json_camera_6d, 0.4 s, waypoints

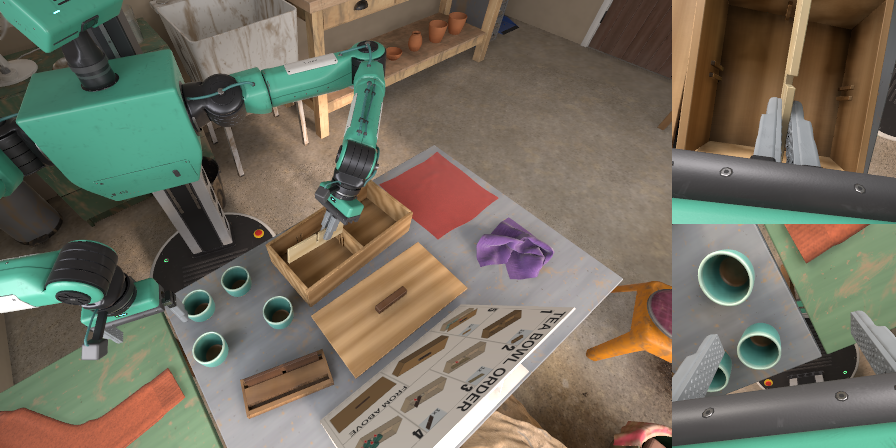R -354 194 653, 3 60 80, -94 28 -18, 110. L -25 23 852, -33 78 54, -65 -60 47, 5. Base. Camera 800, -3 -60 -80
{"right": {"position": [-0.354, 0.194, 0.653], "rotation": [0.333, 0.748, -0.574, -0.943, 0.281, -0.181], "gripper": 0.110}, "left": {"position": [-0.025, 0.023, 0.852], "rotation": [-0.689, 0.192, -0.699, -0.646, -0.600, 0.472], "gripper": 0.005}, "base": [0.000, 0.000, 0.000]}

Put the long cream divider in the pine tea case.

{"right": {"position": [-0.354, 0.194, 0.653], "rotation": [0.333, 0.748, -0.574, -0.943, 0.280, -0.181], "gripper": 0.110}, "left": {"position": [-0.025, 0.033, 0.864], "rotation": [-0.728, 0.294, -0.619, -0.646, -0.598, 0.475], "gripper": 0.000}, "base": [0.000, 0.000, 0.000]}
